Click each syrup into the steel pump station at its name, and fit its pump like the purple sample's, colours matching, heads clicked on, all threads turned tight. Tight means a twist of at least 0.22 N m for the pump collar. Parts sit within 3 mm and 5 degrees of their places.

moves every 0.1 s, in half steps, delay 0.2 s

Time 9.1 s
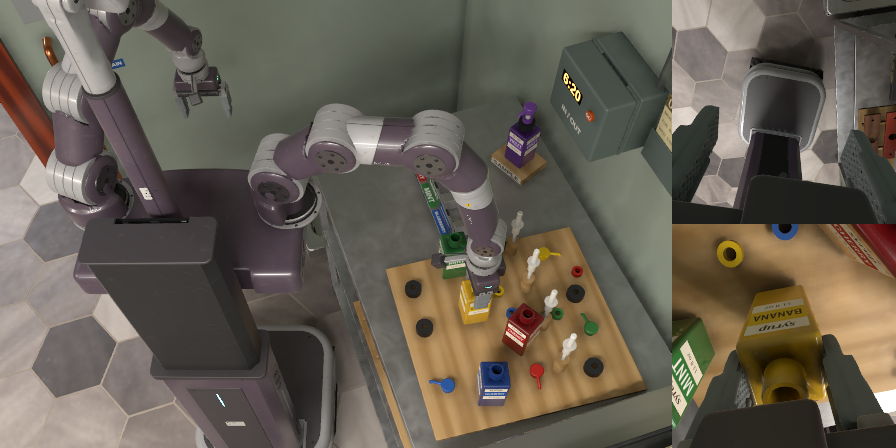C557 R549845430499600500515501401054e520721436 L400818541500600500600500497094e383704504

R492392546
R494398552
R492412565500498500500
R491430579
R487454593
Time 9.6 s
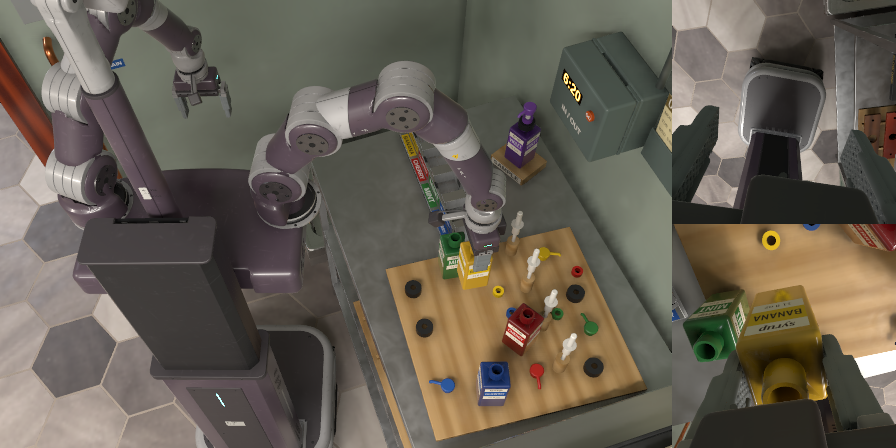C557 R547819441499600500516500401054e507703446 L400818541500600500600500497094e383704504

R486476603502498499500
R484492611
R485500613502498499500
R485508613500496500500
R485516609
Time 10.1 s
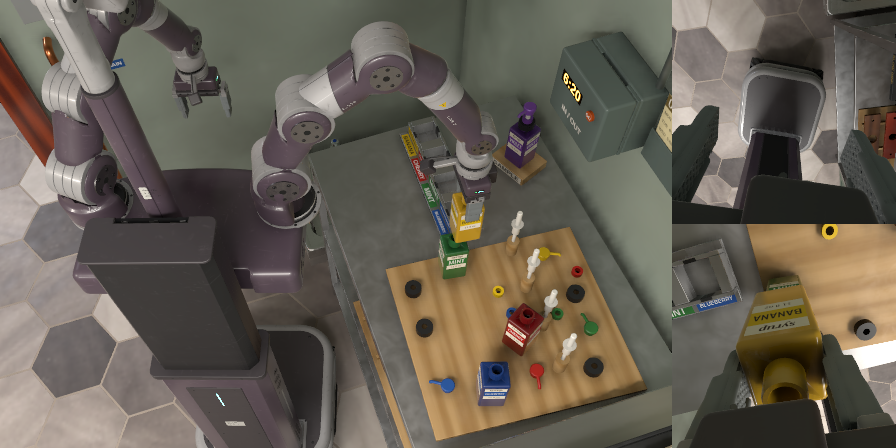C557 R544812466499600500517500402054e502699460 L400818541500600500600500497094e383704504

R485522609502498499500
R485524609
R485526609503498501500
R484526607503496501500
R483528610
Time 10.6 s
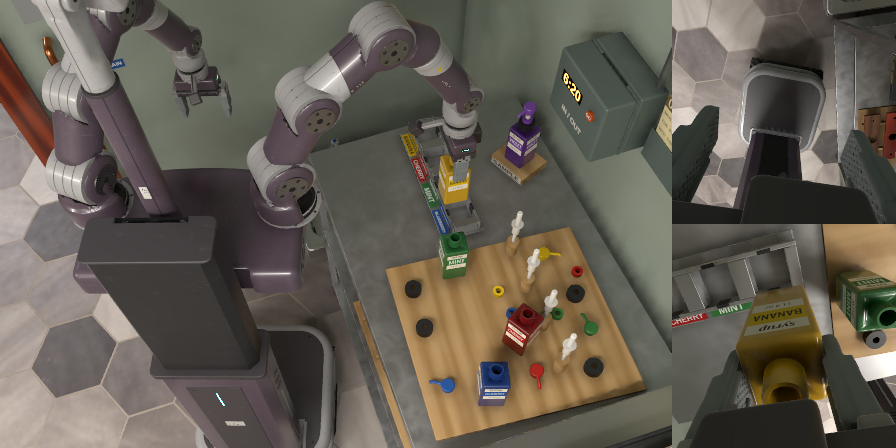C557 R540818494499600499519499402054e504705477 L400818541500600500600500497094e383704504

R485526609502498499500
R485526609502498499500
R485526609502498499500
R483526610502498499500
R483526610502498499500
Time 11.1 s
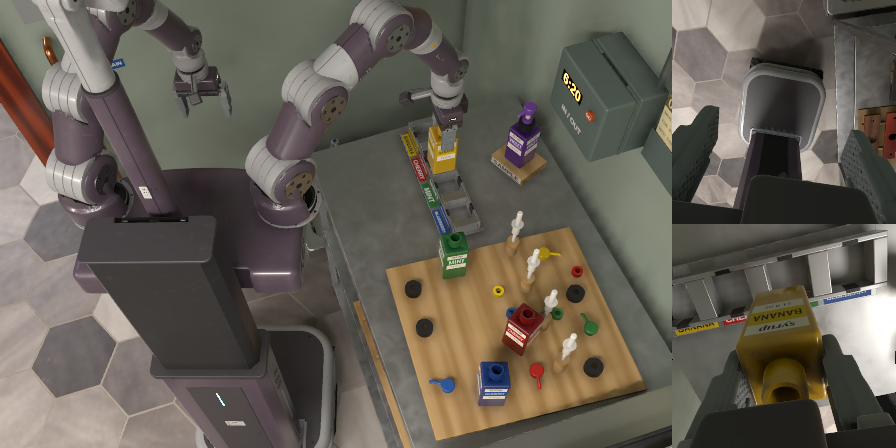C557 R536827522499600499522499402054e503717494 L400818541500600500600500497094e383704504

R485526604502498499500
R485524601
R488520586503498498500
R490512562
R492504535502498499500
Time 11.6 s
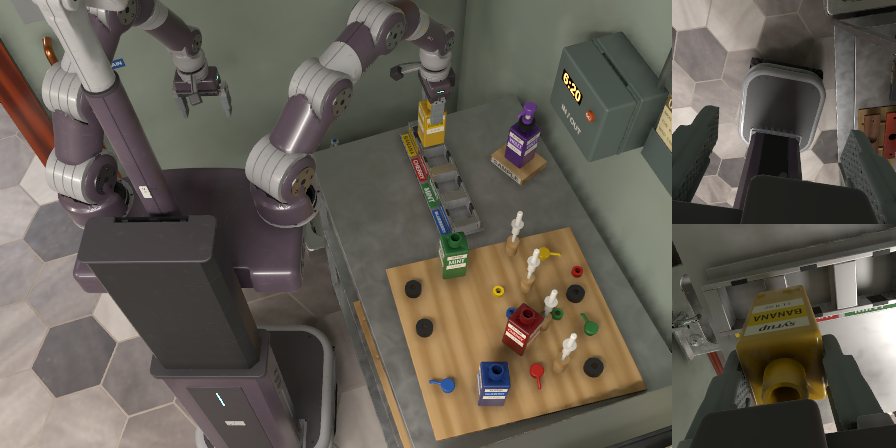C557 R532834549499600499523499403054e500732509 L400818541500600500600500497094e383704504

R496498514
hold
hold
hold
hold
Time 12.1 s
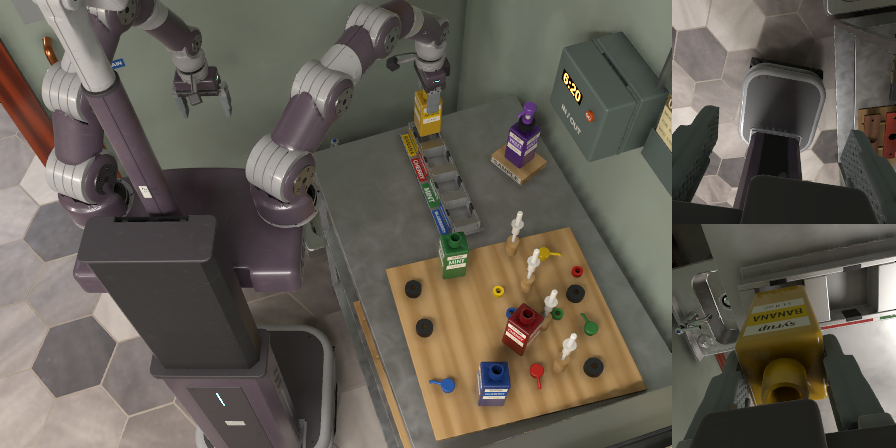C557 R531836555499600499524500403055e500735511 L400818541500600500600500497094e383704504

hold
R498494497
R497494495
hold
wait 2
R497500499
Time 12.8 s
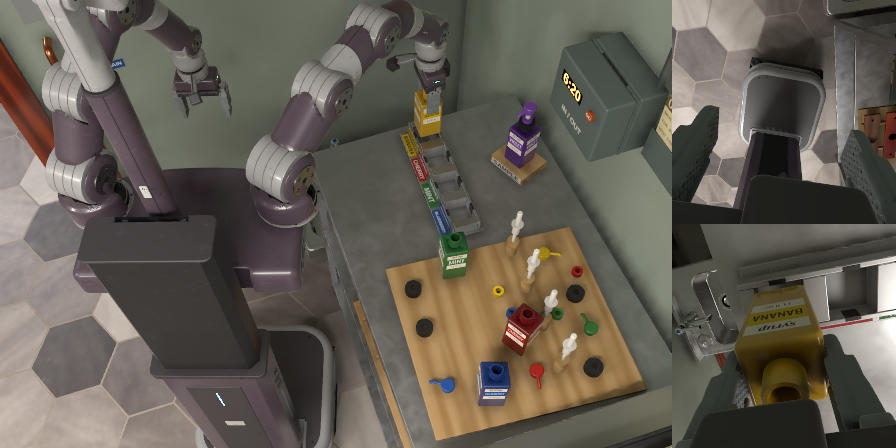C557 R531836555499600499524500403055e500735511 L400818541500600500600500497094e383704504

R496508500
R495514499502500499500
R496518498
R496518498
R497516499
R497520499
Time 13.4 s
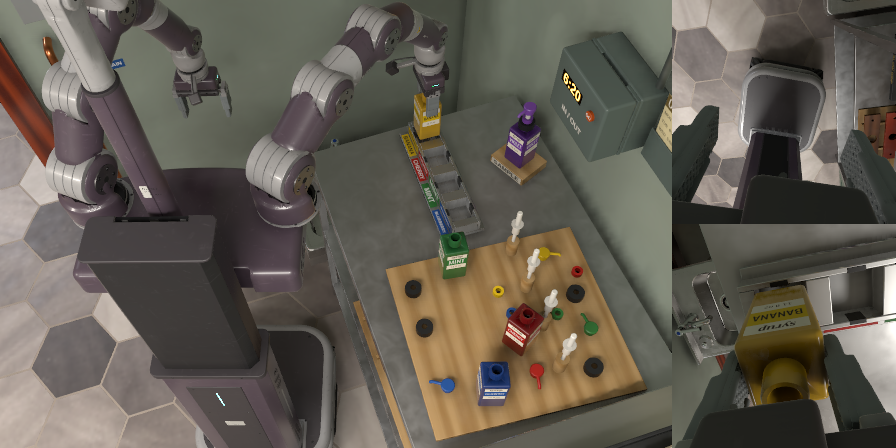C557 R531841555499600500524500403055e500739512 L400818541500600500600500497094e383704504

R498528497
R498528497
R498522497
R497516499
R496516498
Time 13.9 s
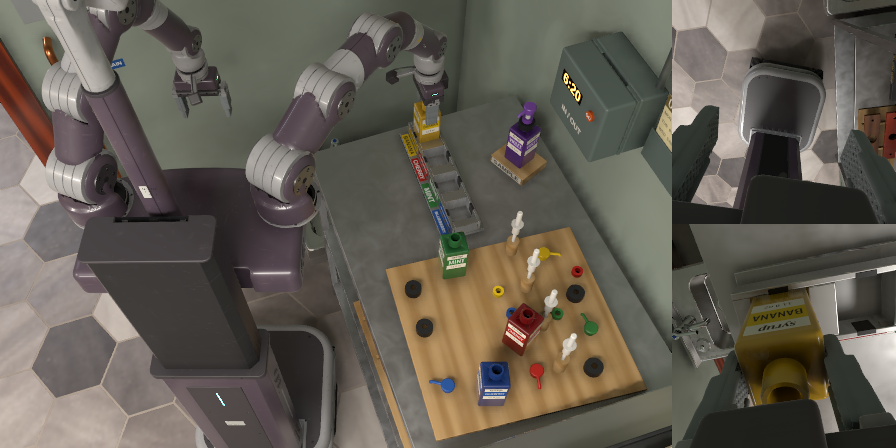C557 R531848555499600500524500403055e501744513 L400818541500600500600500497094e383704504

R496518498
R496522498
R499524498
R499522498
R498514497
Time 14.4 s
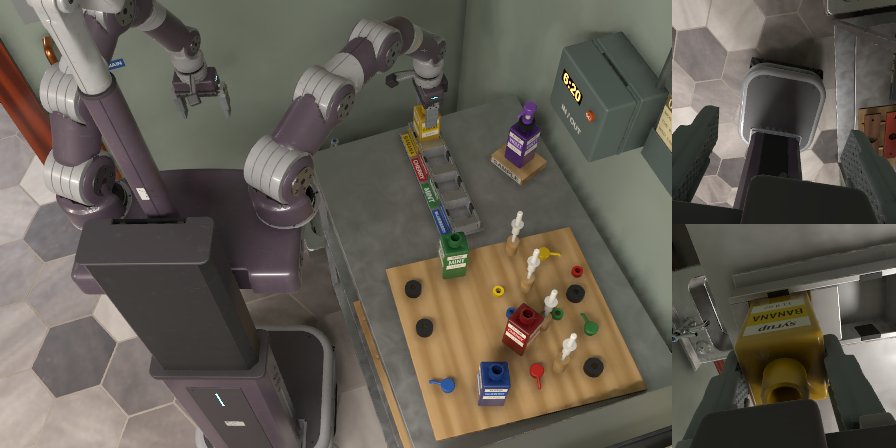C557 R531850555500600500524500403055e501747513 L399818541501600501600499497094e383705504

R498506497
R498498497
R498492497
R496490498
hold
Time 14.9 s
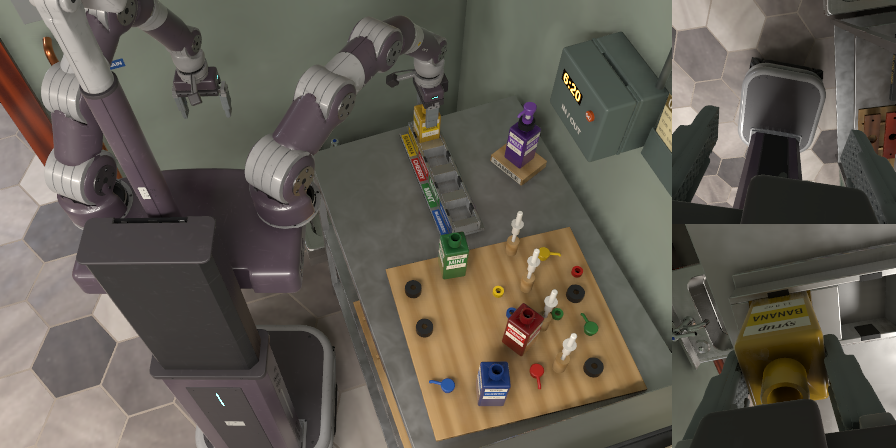C557 R531850555499600500524500403055e501745513 L400819541500600500600500497094e383705504

hold
hold
R499504498
R498516497
R497518499
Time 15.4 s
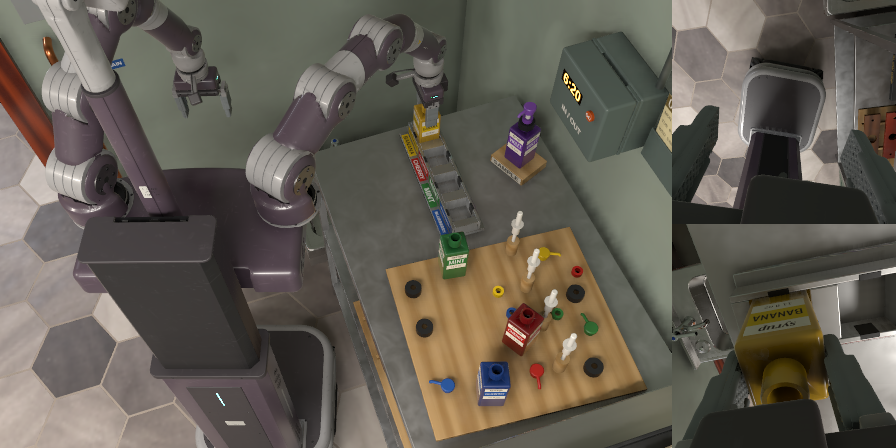C557 R531849555500600500524500403055e501745513 L400818541500600500600500497094e383704504

R496524498
R497526499
hold
R498516497501500502500
R496504498
